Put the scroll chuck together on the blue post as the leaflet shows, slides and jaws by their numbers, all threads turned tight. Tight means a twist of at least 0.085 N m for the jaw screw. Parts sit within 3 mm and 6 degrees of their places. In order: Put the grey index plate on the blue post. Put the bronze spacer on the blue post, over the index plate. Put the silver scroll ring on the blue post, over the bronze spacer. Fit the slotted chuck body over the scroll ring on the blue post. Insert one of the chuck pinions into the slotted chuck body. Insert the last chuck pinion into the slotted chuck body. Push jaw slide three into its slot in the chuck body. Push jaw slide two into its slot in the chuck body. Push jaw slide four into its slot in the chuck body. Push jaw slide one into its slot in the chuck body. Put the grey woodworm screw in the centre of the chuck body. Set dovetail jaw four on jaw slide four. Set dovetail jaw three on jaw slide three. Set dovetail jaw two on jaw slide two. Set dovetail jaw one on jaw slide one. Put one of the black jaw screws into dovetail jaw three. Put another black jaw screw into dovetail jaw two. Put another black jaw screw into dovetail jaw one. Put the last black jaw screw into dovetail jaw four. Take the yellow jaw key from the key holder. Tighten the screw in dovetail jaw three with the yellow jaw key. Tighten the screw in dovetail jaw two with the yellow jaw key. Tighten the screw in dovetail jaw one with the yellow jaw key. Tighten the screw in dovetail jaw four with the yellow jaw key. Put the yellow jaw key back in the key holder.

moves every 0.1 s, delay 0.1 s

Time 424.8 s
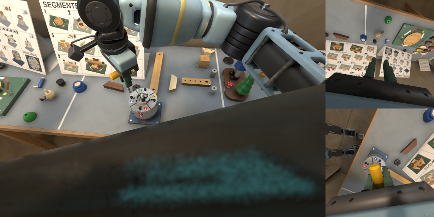C560 R476585324500600501432499573017e553542327 L383558312485581556402480503021e362526210 E485560

R540498535499467500500e540498503
R544509538500464500500e541506501
R545513538500463500500e540507499
R544512539500463500500e537505497
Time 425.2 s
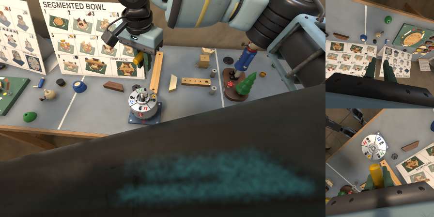C561 R493585339499600500405499532017e570543328 L383558312485582556402480503021e362526209 E485560

R544514538500463500500
R545514538500462500500
R544513538500462499500
R544513539500463499500
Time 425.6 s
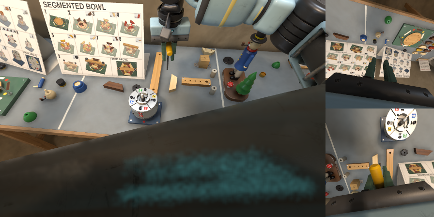C561 R512591356499600498403499477017e583546326 L383558312485582556402480503021e362526210 E485560

R544513538501463500500
R544512537501462500500e517499495
R544512537501462499500
R544512539500463499500
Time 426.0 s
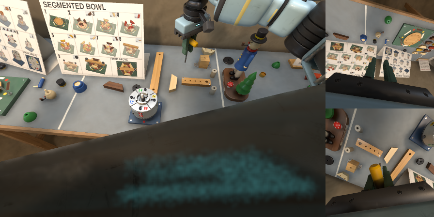C561 R531597373501600499429499429017e590546324 L383558312485581556402480503021e362526210 E485560

R542514538500463499500
R540513535501465500500
R534512529501471500500
R526511522501477500500
